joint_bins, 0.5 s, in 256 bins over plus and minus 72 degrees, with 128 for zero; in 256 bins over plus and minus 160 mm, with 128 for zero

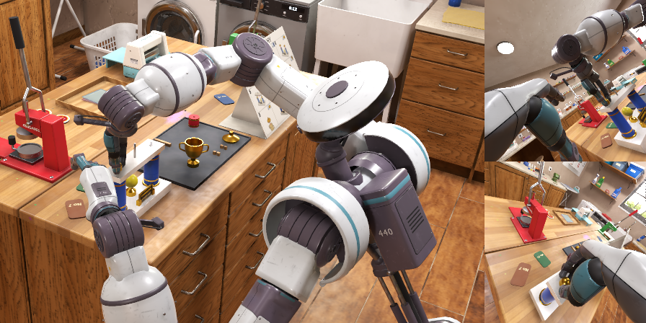R joints 152 -6 -94 84 90 -113 134, 666 244 178, 1 1 -100, 64 -77 0, 14, tips 20 42 152, 34 76 154, 9 77 154. L joints 38 46 47 134 85 -67 -5, 565 432 222, 69 -31 -66, -60 27 -75, 119, tips 21 14 152, 30 -130 154, 6 -130 154. Torso joints 283. Base. Camera -403 1302 1081, 47 -73 -51, -81 -58 8

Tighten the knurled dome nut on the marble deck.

128 137 130 143 115 145 97 44 128 118 129 129 134 129 128 134 129 128 128 128 128 128 128 128 255 128 128 128 128 128 128 128 128 128 128 128 128 128
